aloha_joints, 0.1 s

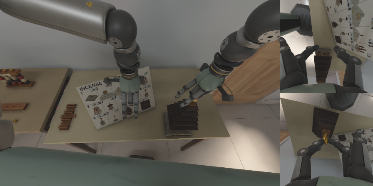R joints 132 47 -121 130 -70 23 58, 413 -208 334, -1 6 -100, -37 93 5, 7, tips 0 -14 145, 23 84 143, 0 10 146, -23 78 145. L joints 118 23 -107 124 -71 18 15, 405 68 304, 0 0 -100, 100 8 0, 39, tips 0 30 145, 23 -102 129, 0 -27 146, -23 -98 133. Torso joints 805. Base. Camera 127 6 741, 57 5 -82, 9 -100 0
[2.064, 0.405, -1.867, 2.167, -1.237, 0.321, 0.255, 0.31, 0.000, 0.030, 0.145, 0.023, -0.102, 0.129, 0.000, -0.027, 0.146, -0.023, -0.098, 0.133, 2.311, 0.821, -2.107, 2.274, -1.227, 0.405, 1.017, 0.05, 0.000, -0.014, 0.145, 0.023, 0.084, 0.143, 0.000, 0.010, 0.146, -0.023, 0.078, 0.145, 0.805, 0.000, 0.000, 0.000]

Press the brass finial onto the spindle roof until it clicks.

[2.064, 0.405, -1.867, 2.167, -1.237, 0.321, 0.255, 0.31, 0.000, 0.029, 0.145, 0.023, -0.103, 0.128, 0.000, -0.028, 0.146, -0.023, -0.102, 0.129, 2.304, 0.820, -2.108, 2.274, -1.224, 0.398, 1.018, 0.00, 0.000, -0.002, 0.139, 0.023, 0.088, 0.140, 0.000, -0.008, 0.137, -0.023, 0.077, 0.145, 0.805, 0.000, 0.000, 0.000]
